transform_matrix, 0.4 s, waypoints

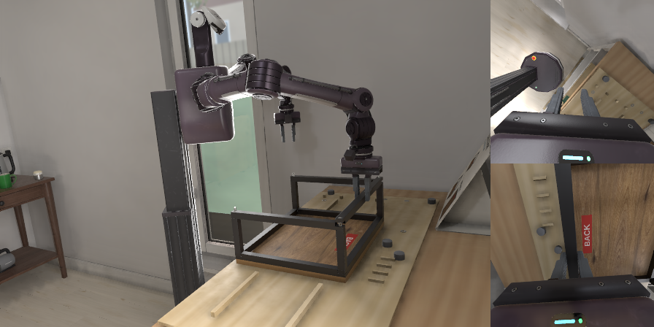R 512 -411 180, 0 0 -100, -85 52 1, 20. L 370 227 270, -1 0 -100, 100 0 -1, 34. Base. Camera 182 -1595 564, -1 98 -21, 100 -1 -9
right matrix: -0.523 -0.853 -0.005 0.512 -0.853 0.523 0.005 -0.411 -0.001 0.006 -1.000 0.180; gripper: 0.020
left matrix: -0.001 1.000 -0.006 0.370 1.000 0.001 0.001 0.227 0.001 -0.006 -1.000 0.270; gripper: 0.034
base: 0.000 0.000 0.000

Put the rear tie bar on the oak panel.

right matrix: -0.522 -0.853 -0.005 0.513 -0.853 0.522 0.004 -0.413 -0.001 0.006 -1.000 0.180; gripper: 0.000
left matrix: -0.001 1.000 -0.006 0.371 1.000 0.001 -0.001 0.228 -0.001 -0.006 -1.000 0.270
